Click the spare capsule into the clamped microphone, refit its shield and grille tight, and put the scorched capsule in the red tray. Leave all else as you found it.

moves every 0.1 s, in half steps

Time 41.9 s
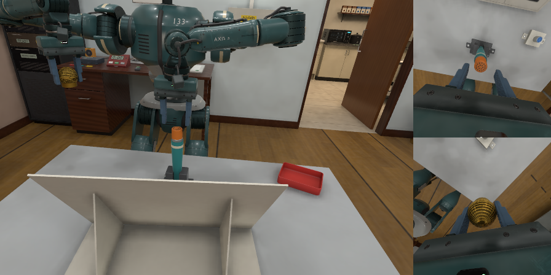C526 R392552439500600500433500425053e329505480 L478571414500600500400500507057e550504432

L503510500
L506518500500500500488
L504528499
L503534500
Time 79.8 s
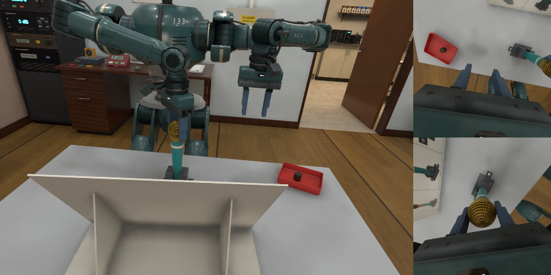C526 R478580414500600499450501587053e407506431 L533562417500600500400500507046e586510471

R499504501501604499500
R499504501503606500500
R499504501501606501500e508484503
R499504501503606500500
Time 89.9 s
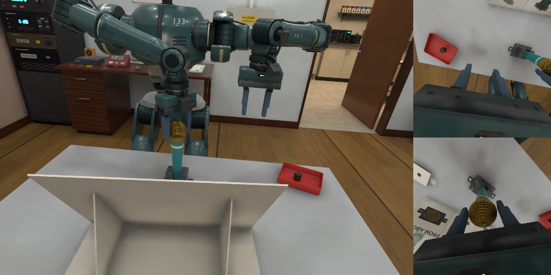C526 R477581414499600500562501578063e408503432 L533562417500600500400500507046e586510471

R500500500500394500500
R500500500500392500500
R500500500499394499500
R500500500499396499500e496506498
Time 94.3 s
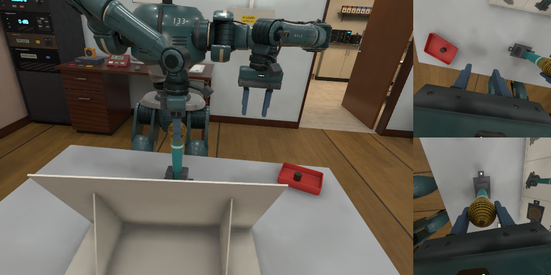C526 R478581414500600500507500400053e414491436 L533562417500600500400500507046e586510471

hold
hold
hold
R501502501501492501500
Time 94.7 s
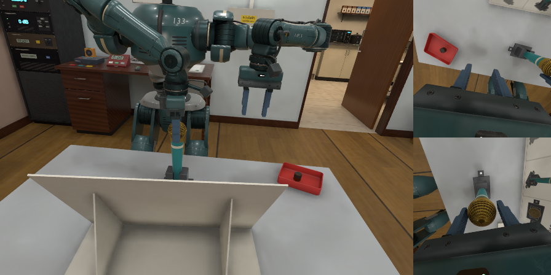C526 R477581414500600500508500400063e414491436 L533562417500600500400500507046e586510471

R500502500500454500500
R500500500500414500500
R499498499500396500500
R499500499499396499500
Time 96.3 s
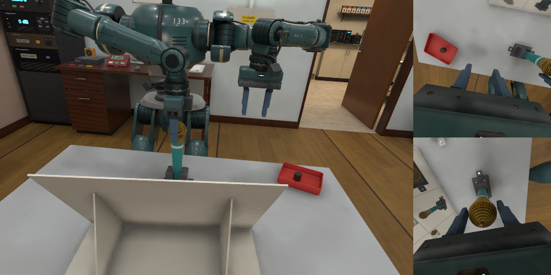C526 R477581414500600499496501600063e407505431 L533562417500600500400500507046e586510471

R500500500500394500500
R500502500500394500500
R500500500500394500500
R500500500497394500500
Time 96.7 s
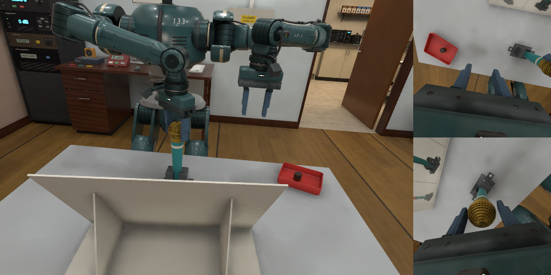C526 R477581414500600500424500565063e406508431 L533562417500600500400500507046e586510471

R500500500497394500500e497502500
R500500500500400500500
R500500500500438500500
R500500500500480500500
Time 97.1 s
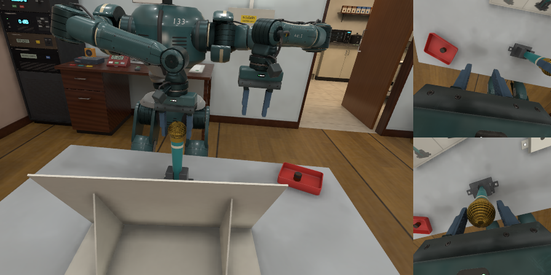C526 R477581414501600500401501513063e405509430 L533562417500600500400500507046e586511471

hold
R500500500500500500460
R500500500500500500460
R500500500500500500460
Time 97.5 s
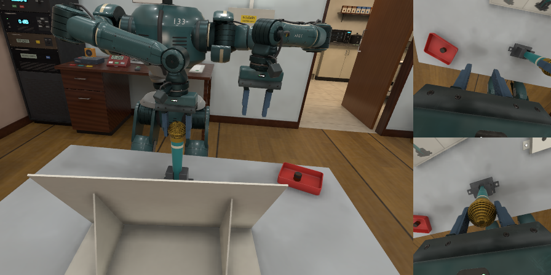C526 R478581414501600500401501512053e406509430 L534562417500600500400500507046e586511471

R497500500500502500490
R497500500501508501490
R497500500501546501490
R497500500501586501500
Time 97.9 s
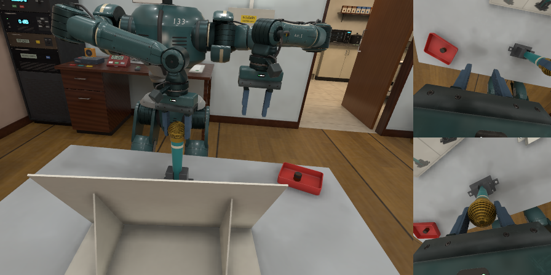C526 R478581414501600500404501527053e406509431 L533562417500600500400500507046e586511471

R497500500501604501500
R497500500501608501500
R497500500501608501500
R497500500503606500500e507484502
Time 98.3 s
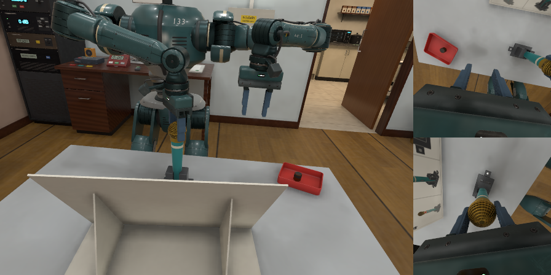C526 R478581414501600499462501593053e406507431 L533562417500600500400500507046e586511471

R497500500503608500500
R497500500503608500500
R497500500504608502500
R499500499504606502500
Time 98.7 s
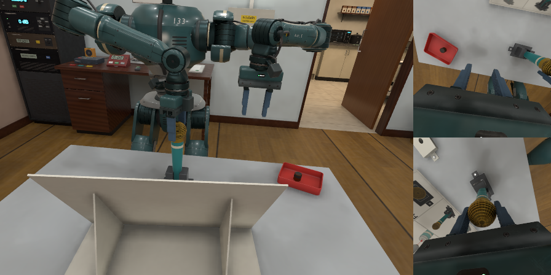C526 R478581414499600499542501591053e407504431 L533562418500600500400500507046e586510471

R499500499503606500500
R499500499501608499500
R499500499501608499500
R499500499503606497500e504482504
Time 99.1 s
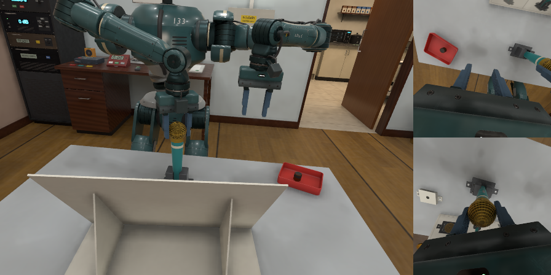C526 R478581414499600499595501531053e409501432 L533562417500600500400500507046e586510471

R499500499503606497500
R499500499501608499500
R499500499501608499500
R499500499500606500500
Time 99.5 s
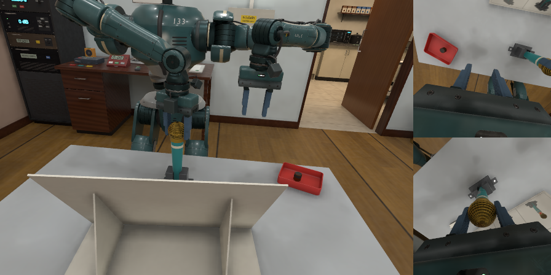C526 R478581414499600501592501461053e411497433 L533562417500600500400500507046e586510471

R499500499500606500500
R497500500500606500500
R497502500500608500500
R497502500500602500500
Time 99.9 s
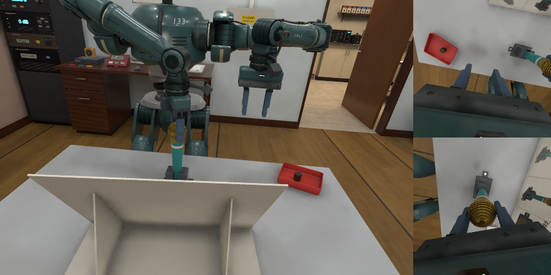C526 R478581414500600500535500406053e413493435 L533562417500600500400500507046e586510471

R497502500501564501500
R499500501501524499490
R500500500500506500490
R500500500500504500490
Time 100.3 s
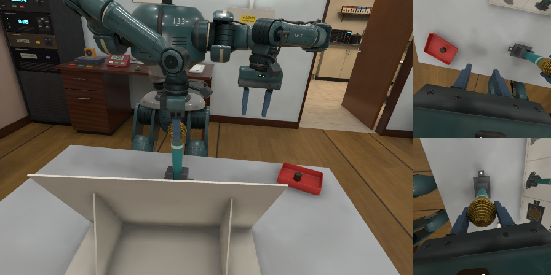C526 R477581414500600500508500400053e414492435 L533562417500600500400500507046e586510471

hold
R500500500500502500500
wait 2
R500500500500512500500
R500500500500522500500
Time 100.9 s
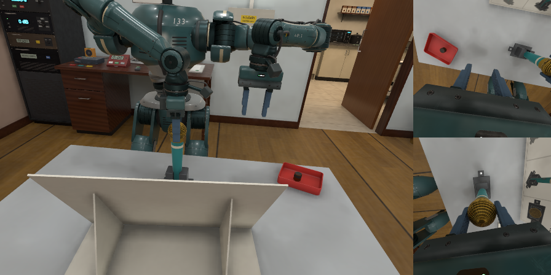C526 R477581414500600500505500400053e414492435 L533562417500600500400500507046e586510471

R500500500500518500500
hold
hold
R500500500500502500517
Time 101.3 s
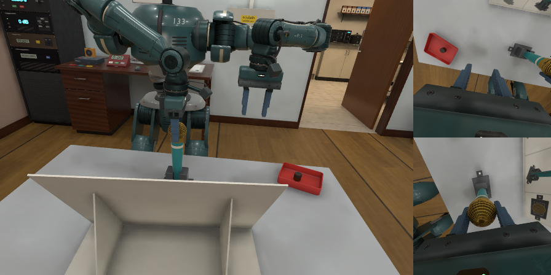C526 R477581414500600500498500400053e414491436 L533562417500600500400500507046e586510471

hold
hold
hold
R500498500500500500520
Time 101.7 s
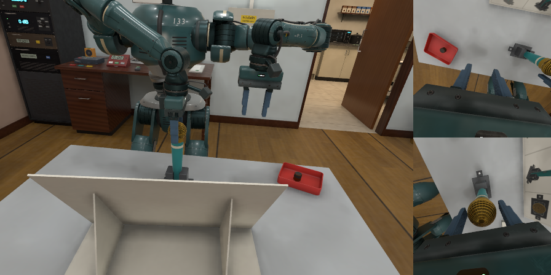C526 R477581414500600500497500400070e414491436 L533562417500600500400500507046e586510471

R500490500500494500500
R500478500500490500500
R500458500500488500500
R499440501500488500500
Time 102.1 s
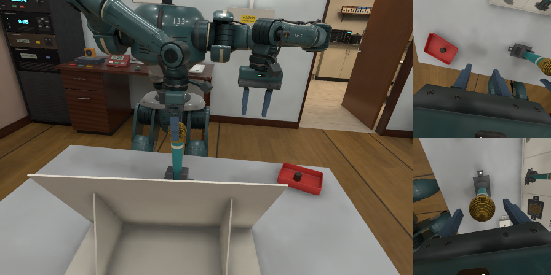C526 R477576414500600500503500400090e413489436 L533562417500600500400500507046e586510471

R496422504500486500500
R488412508500486500500
R470422523500488500500
R451442538500488500500
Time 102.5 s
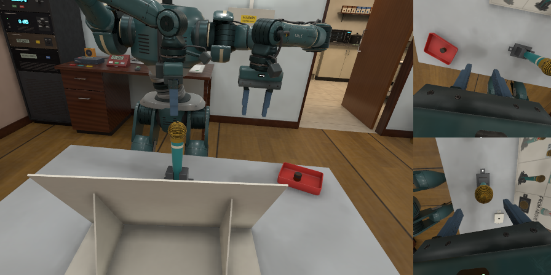C526 R474558417500600500513500401090e406479440 L533562417500600500400500507046e586510471

R444462542501486501500
R447480540501486501500
R454490533500488500500
R462492527500488500500
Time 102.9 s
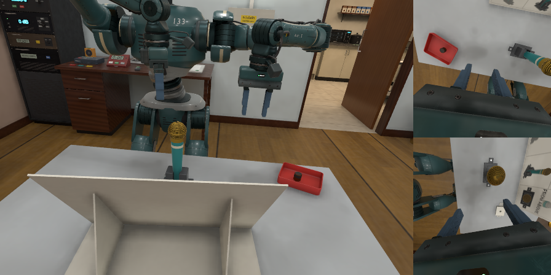C526 R463553425500600500522500402090e393473444 L533562417500600500400500507046e586510471

R475492518501488501500
R486496511501488501500
R493500507500492500500
hold
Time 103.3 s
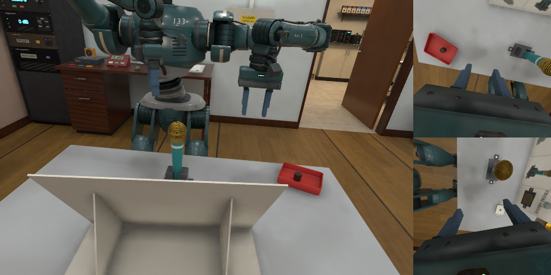C526 R458551428500600500531500405090e389472445 L533562417500600500400500507046e586510471

hold
hold
hold
hold
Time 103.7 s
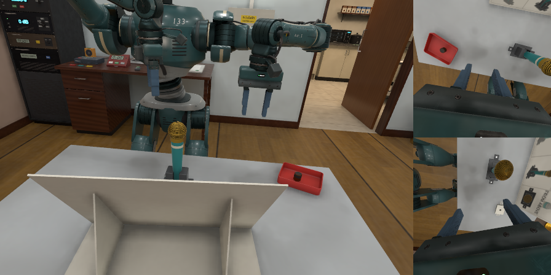C526 R458551428500600500531500405090e389472445 L533562417500600500400500507046e586510471

hold
hold
hold
hold
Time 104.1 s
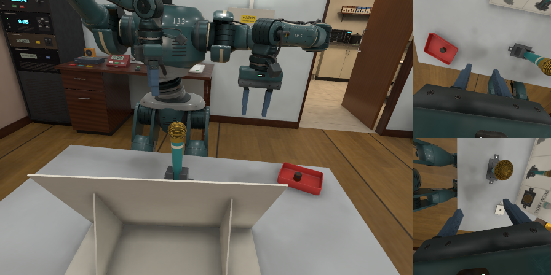C526 R458551428500600500531500405090e389472445 L533562417500600500400500507046e586510471

done
